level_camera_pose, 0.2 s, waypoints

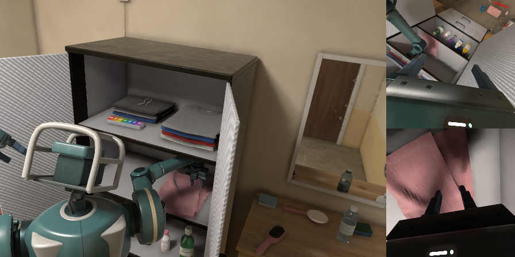R 95 916 1318, 8 98 20, 91 1 -40, 43. L -589 586 942, 53 78 34, -84 44 31, 110. Camera 1799, 3 41 91, 100 -8 0
R524729580508598520591501460043 L353646485553578534416544531110

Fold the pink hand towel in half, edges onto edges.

R527728593507598519592501460043
